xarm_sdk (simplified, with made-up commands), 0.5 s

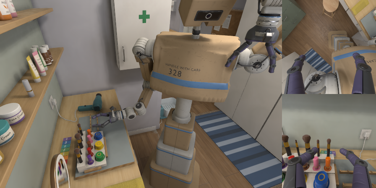R 287 -500 949, 63 -78 -5, -78 -63 0, 59, tips 0 -38 146, 0 38 147. L 169 228 1387, 0 0 -100, 0 -100 0, 126, tips 0 75 146, 0 -74 147. Base. Camera 844 52 1620, -78 -32 -54, -38 93 -1
right.set_servo_cartesian([287.4, -499.6, 948.9, 178.2, -87.0, -49.3])
right.set_gripper_position(400)
right.move_thumb(0.0, -38.3, 146.2)
right.move_index(0.0, 37.5, 146.7)
left.set_servo_cartesian([169.0, 228.1, 1386.9, 179.9, 0.1, 0.0])
left.set_gripper_position(850)
left.move_thumb(0.0, 74.6, 146.0)
left.move_index(0.0, -74.1, 146.5)
base.move(0.0, 0.0, 0.0)

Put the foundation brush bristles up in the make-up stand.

finish()
